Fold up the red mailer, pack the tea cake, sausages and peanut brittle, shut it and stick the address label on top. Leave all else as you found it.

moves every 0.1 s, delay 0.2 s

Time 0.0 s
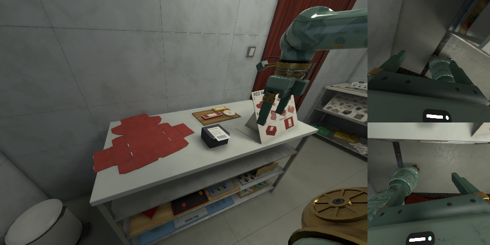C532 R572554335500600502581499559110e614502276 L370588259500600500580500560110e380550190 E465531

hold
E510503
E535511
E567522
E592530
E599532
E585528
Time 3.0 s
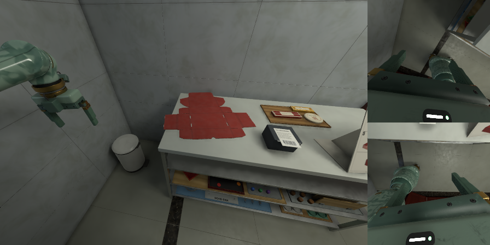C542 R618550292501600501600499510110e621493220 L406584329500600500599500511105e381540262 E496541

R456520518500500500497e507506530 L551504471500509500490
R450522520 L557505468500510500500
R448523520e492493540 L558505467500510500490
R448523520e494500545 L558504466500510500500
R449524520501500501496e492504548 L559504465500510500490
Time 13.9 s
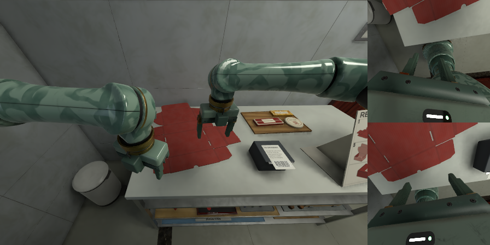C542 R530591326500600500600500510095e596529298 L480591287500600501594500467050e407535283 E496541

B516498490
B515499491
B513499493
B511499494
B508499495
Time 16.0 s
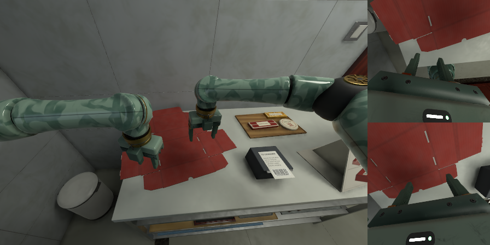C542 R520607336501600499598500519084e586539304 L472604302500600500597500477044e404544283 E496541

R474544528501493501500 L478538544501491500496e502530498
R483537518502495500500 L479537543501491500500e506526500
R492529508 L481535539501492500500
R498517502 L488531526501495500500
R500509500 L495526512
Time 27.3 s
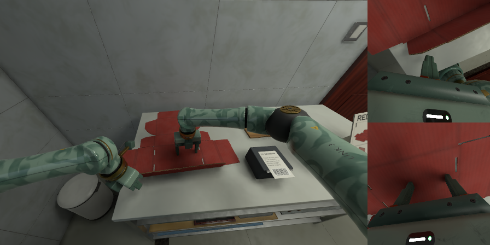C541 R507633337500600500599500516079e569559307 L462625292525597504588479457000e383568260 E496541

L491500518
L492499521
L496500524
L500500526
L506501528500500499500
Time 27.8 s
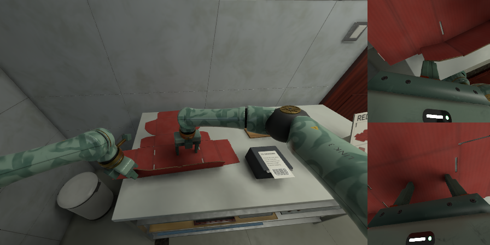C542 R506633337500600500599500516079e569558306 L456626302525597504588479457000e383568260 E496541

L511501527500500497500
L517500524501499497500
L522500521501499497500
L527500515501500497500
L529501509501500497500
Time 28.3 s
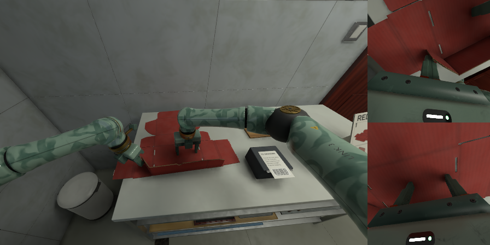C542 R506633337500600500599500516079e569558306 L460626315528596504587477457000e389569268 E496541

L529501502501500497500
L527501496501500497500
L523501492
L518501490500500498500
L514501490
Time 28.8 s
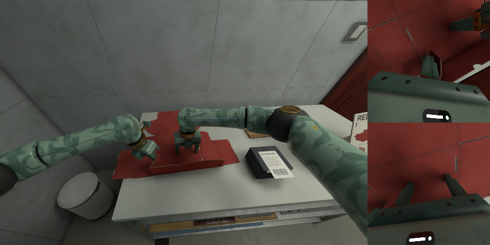C542 R506633337500600500599500516079e569558306 L475626319533594505586473456000e398572275 E496541

L510501490
L507501492
hold
L498500508
L491500521
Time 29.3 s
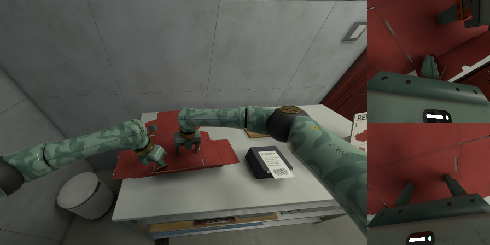C542 R506633337500600500599500516079e569558306 L482626313534594506585471456000e400573276 E496541

L480500534499499502500
L469500541498497505500
L459499538498495509500
L452499531497494513500
L448499528496493515500
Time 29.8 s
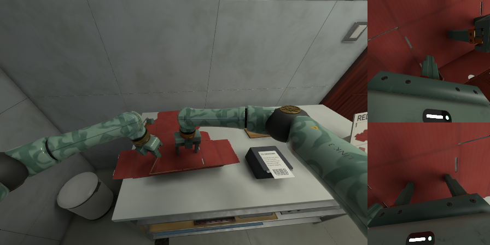C542 R506633337500600500599500516079e569558306 L473626326531595505587474459000e401571278 E496541

L448501528496493515500
L452505529497493514500
L459510529498495511500
L473516520499497507500
L487520510500498504500
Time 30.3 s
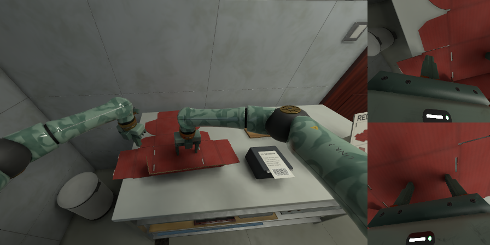C542 R506633337500600500599500516079e569558306 L446627342506600500595494471000e404564282 E496541

L496517504
L501510502
L506504502
L510502502
L510501502
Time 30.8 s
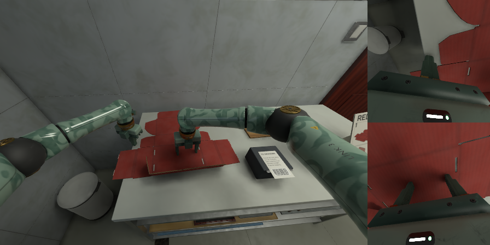C542 R506633337500600500599500516079e569558306 L439634347500600499597500474000e409567284 E496541

L508501502
L505501502
hold
hold
hold
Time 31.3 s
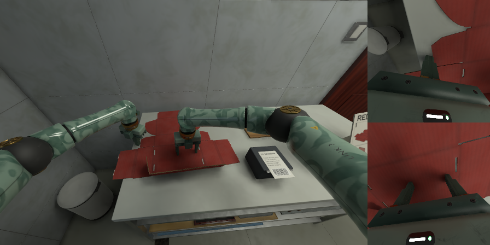C541 R507633337500600500599500516079e569558306 L443635348499600499597500474000e411567285 E496541

hold
L503501502
L505501502
L507502503
L509502503
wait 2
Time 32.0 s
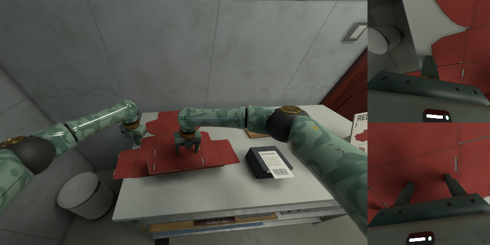C541 R507633337500600500599500516079e569559307 L443635348498600499597501474000e413567286 E496541

hold
L506499501
L505496501
L506490501
L507486501
L509484502
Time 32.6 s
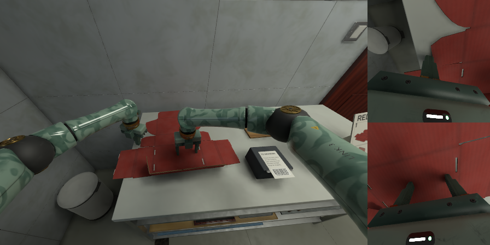C542 R507633337500600500599500516079e569558306 L444633348498600499597502474000e413567286 E496541

L511483502
L514483502
L516484503
L518487503
L520489503
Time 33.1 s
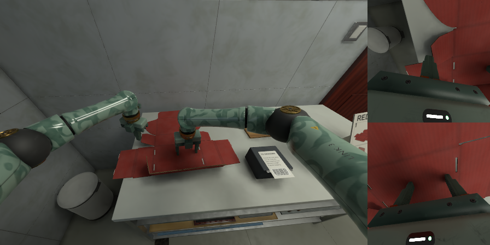C541 R507633337500600500599500516079e569558307 L447624349498600499597501474000e413562287 E496541

L524494504501501496500
L527499505501501494500
L527503505501500493500
L527506505501500492500
L525510505501500492500
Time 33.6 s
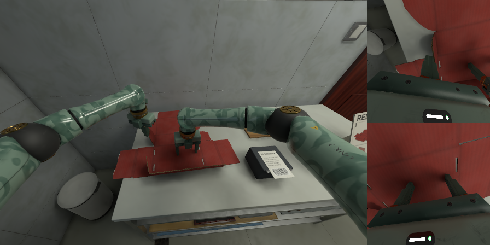C542 R506633337500600500599500516079e569558306 L458619351504600501596496474000e417560289 E496541

L523513504501500492500
L519515503501500493500
L516517503501500493500
L512516503501500495500
L508515502
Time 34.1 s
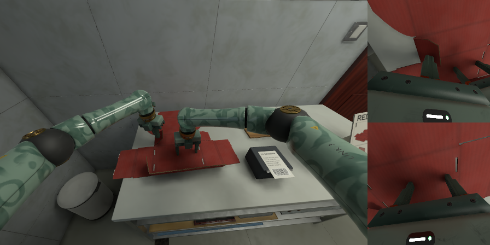C542 R506633337500600500599500516079e569558306 L471625353518598503595483474000e423565290 E496541

L505511501
L503505501
L503486501
R501510498499499500497 L505468501
R502499497499498500500 L508459499499498501500
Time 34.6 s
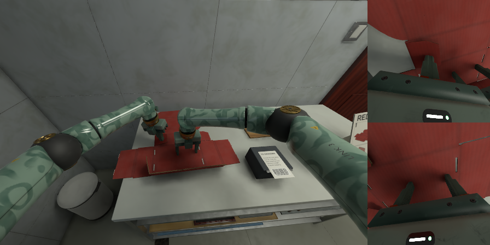C542 R506633337500600500599500516079e569558306 L474630353521598503594480474000e426569290 E496541

R506485496499496501471 L510460495498495504510
R518467493499491504500 L510472482497490507507
R530455486500486507474 L510487468497485510540
R537454480500482509500 L510502464497482511500
R539460475500481509487 L511514468497481510540
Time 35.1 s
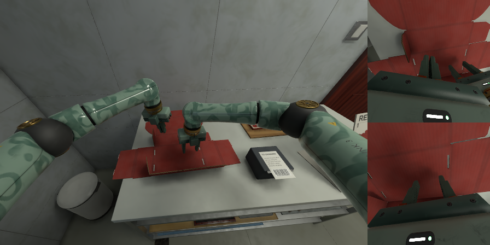C542 R512623334496600499597504526036e575554306 L479612347514599502598487485004e425559291 E496541

R539473465500481509500 L511532474497482507536
R537485454501481508489 L511544479498486504531
R534496447501482508500 L507543487499492502500
R532505448501484507500 L503534494
R524527463500489505500 L501521498500499500500
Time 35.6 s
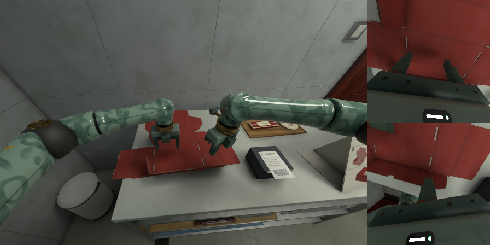C542 R532608316480598498580517557000e608549294 L485626333500600500599500515079e426560292 E496541

R515543480500494503500 L500510499
R508533491499497501500 L499506500
L499507500
L499509500
L499511500
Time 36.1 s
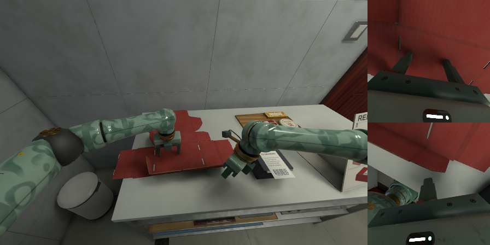C542 R542622303475597495569522569000e623557281 L485634332500600500599500517079e428566291 E496541

R500501501
hold
hold
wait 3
R500501503
hold
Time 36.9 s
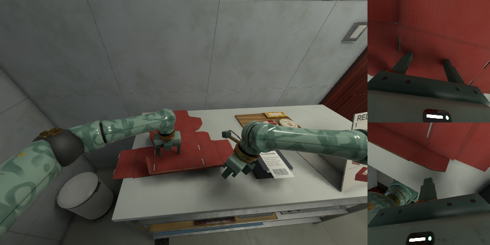C541 R542622303475597495570522568000e623558281 L485634333501600500599499517079e428566291 E496541

hold
hold
R496508513501500500500 L499511500
R493515524
R497511524
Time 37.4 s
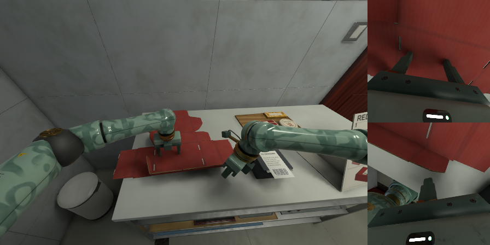C541 R542622304475597495570522569000e623558281 L485634333501600500599499517079e428566291 E496541

R503504521
R505501521
R503500524
R498500525
R493501526
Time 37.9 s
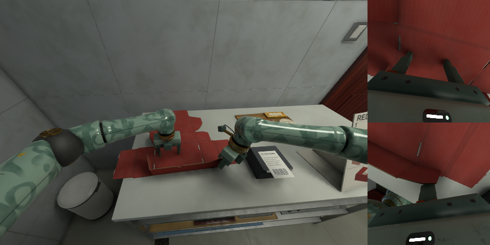C541 R542626316475597495569521569000e618560285 L485634333501600500599499517079e428566291 E496541

R487501525500501501500
R482501524500501503500
R477500519500500503500
R473500514500500503500
R470500507500500503500
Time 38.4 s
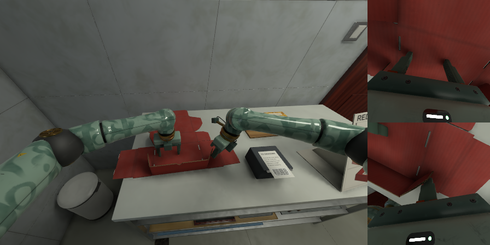C541 R535626329472596495569524568000e610561291 L485634333501600500599499517079e428566291 E496541

R470501500500500503500
R472501494500500503500e487501507
R476501490500500503500
R481500486500500503500
R486500485
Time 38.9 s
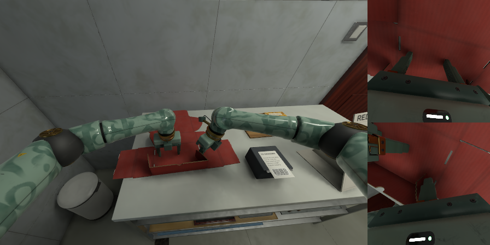C541 R520626329468594494568527568000e600563297 L485634333501600500599499517079e428566291 E496541

R490501486500500502500
R493501488
R496501491
hold
R501501509
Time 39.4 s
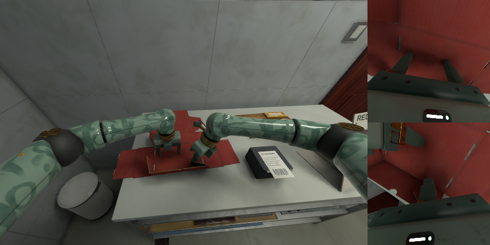C541 R514626321465593495567529568000e599564297 L485634333501600500599499517079e428566291 E496541

R503501523499501499500
R510501538499502497500
R518500549500502495500
R529499550501504491500
R537500545501506486500
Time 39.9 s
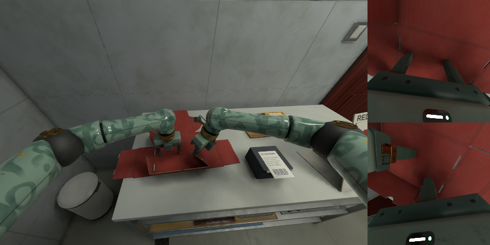C541 R516626332467594494569528567000e597564299 L485634333501600500599499517079e428566291 E496541

R542501542501507484500
R542502542501507484500
R538506543501506486500
R532511542502505489500
R521517529502504492500
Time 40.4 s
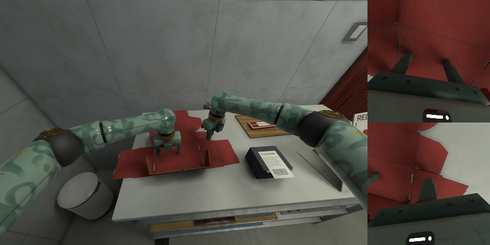C541 R536626356491600498580509559000e588559303 L485634333501600500599499517079e428566291 E496541

R510520514
R503516505
R499509502
R495505501
R491504500
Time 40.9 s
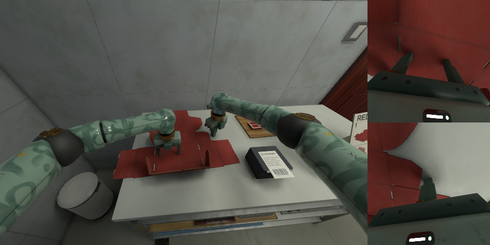C541 R543634366500600499583501555000e577563305 L485634333501600500599499517079e428566291 E496541

R487504500
R488504500
R491504499
hold
hold
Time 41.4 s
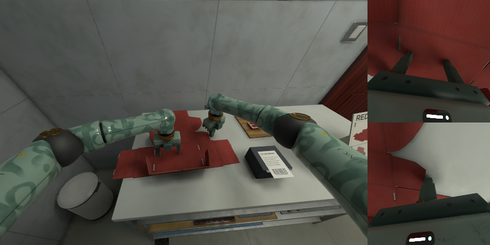C541 R541634366501600500584499555000e575563305 L485634333500600500599500517079e428566292 E496541

R494501500
R495497500
R495491500
R493487500
R491485500
R490483500e499488503
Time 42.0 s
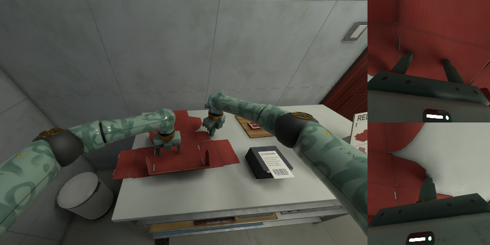C542 R541632366501600500584499555000e576562305 L485634333501600500599499517079e428566291 E496541

R487483499
R485484498
R483486498
R480489498
R476494497499499503500
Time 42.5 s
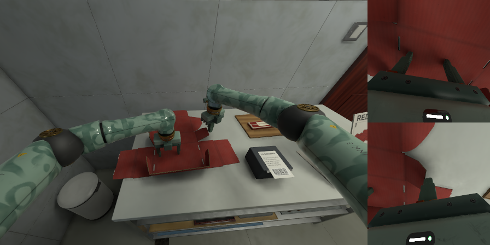C541 R537623366501600500584499555000e576556306 L485634333501600500599499517078e428566291 E496541

R472499497498499506500
R473502498499500507500
R473505497499500508500
R475510497499500508500
R477513498499500508500
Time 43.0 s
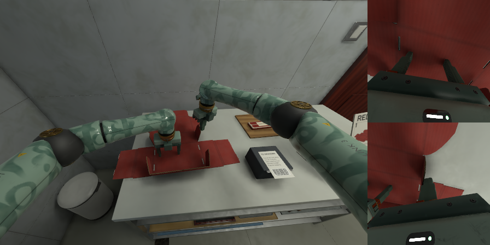C541 R525619364494600499583506556000e570556307 L486634333501600500599499517078e428566291 E496541

R481515498499500507500
R484516499499500507500
R488516499499500505500
R492514500
R495512500
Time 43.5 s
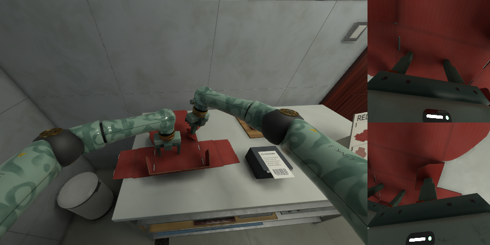C541 R513626362480598497581519555000e566561306 L485634333501600500599499517078e428566291 E496541

R497506501500499500510
R497491501501493499500
R495474501503486498519
R495460501505477497500e498475505
R497455501505469495530
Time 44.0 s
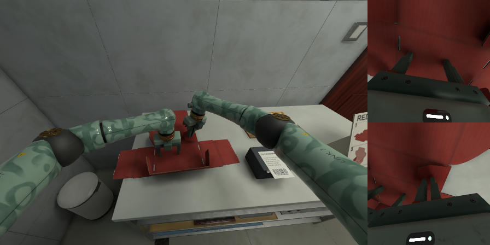C542 R510628361479598496579519559010e563563306 L485634333501600500599499517078e428566291 E496541

R506469503504465494500
R515489505503464494531
R521499506502463494500
R522504505502464494520
R520516504501469495500
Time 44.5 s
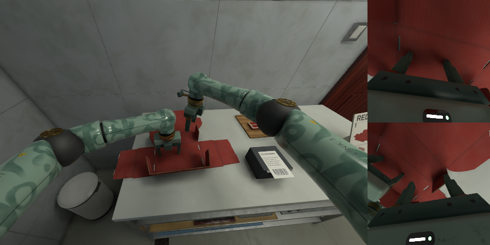C541 R512611362490599496535508593088e561554307 L486634333501600500599499517078e428566291 E496541

R518527503501475496500
R512531501501485498500
R507528500
R503516500
R500505501
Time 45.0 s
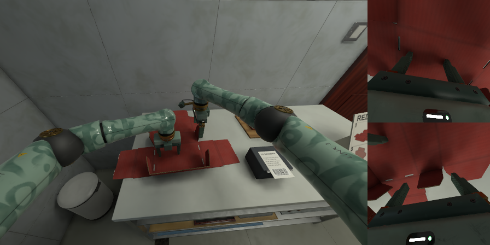C542 R521621363500600496485504599108e562559306 L485634333501600500599499517078e428566291 E496541

hold
hold
R501501495499500499500
R501500489498500499500
R502493488496500500500
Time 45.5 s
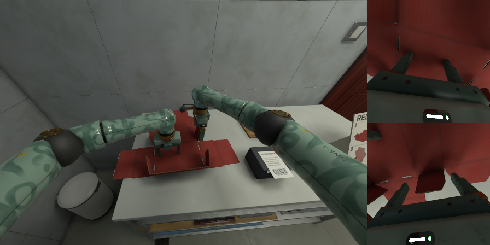C541 R522624363500600496485504599108e562561306 L485634333501600500599499517078e428566291 E496541

R502485490493500499500
R501481488492500499500e501486502
R502480484493500499500
R504483479495500499500
R504488475
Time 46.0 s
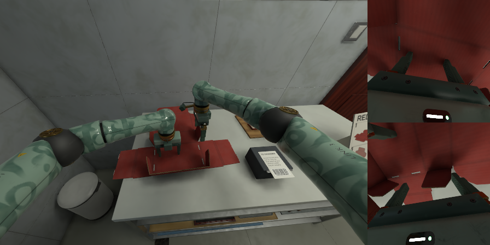C542 R523619357502599489485512598109e566558306 L486634333501600500599499517078e428566291 E496541

R504493472
R504497470
R504503470
R504508472496499500500
R504511477494499500500
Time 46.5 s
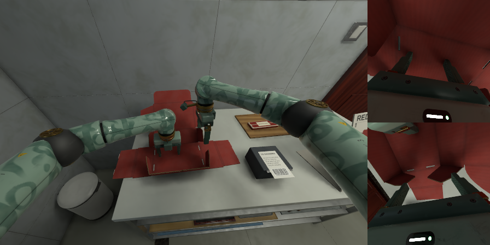C541 R525610345503599487485513598108e579554306 L486634333501600500599499517079e428566291 E496541

R504513481493500499494
R503515487495500499500
R502514494499500500483
R502514500499500500500
R500510504500500500481
